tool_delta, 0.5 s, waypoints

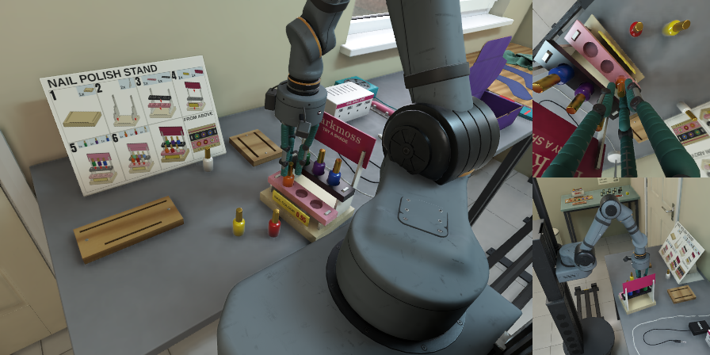R 93 467 603, 0 100 1, -74 1 -67, 23. Base. Camera 582, 5 64 77, 100 -8 0

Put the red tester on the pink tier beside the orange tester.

R500504461500500500515 B500500500
